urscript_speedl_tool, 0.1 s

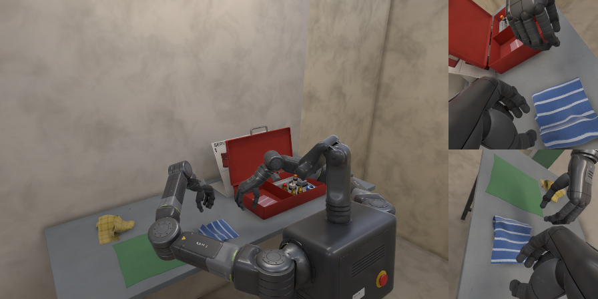R 92 656 1115, 0 100 1, -99 0 -12, 27, tips 15 26 124, 21 67 126, 4 67 125, -13 68 122, -28 69 109. L -86 655 1110, 0 100 0, -69 0 -73, 26, tips 15 -26 124, 21 -67 125, 4 -68 125, -12 -68 121, -28 -69 109. Base. Camera 782, 0 34 94, 100 1 0

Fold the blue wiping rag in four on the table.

speedl(in_tool([-0.021, -0.035, 0.001, 0.01, 0.00, 0.35]), a=5) # right
rq_move(184) # right
set_thumb([0.000, 0.000, 0.000]) # right
set_index([0.000, 0.000, 0.000]) # right
set_middle([0.000, 0.000, 0.000]) # right
set_ring([0.000, 0.000, 0.000]) # right
set_little([0.000, 0.000, 0.000]) # right
speedl(in_tool([0.048, -0.033, 0.036, -0.02, -0.03, 0.13]), a=5) # left
rq_move(176) # left
set_thumb([0.000, 0.011, 0.000]) # left
set_index([0.001, -0.018, 0.000]) # left
set_middle([0.000, -0.010, 0.000]) # left
set_ring([0.000, -0.009, 0.000]) # left
set_little([0.000, -0.015, 0.000]) # left
set_base([0.000, 0.000, 0.00])
